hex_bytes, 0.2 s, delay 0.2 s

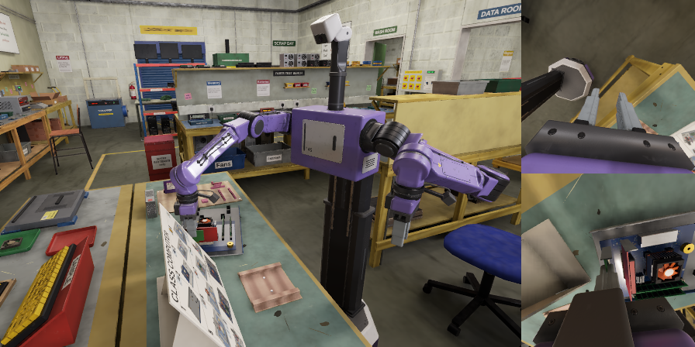R -240 516 847, 1 100 1, -11 -1 99, 1. L 363 423 660, 0 100 0, -63 0 -78, 33. Base. Camera 599, -1 34 94, 100 2 0

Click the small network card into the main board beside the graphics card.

800800800800800800FF3800800800800800800A6B800800800
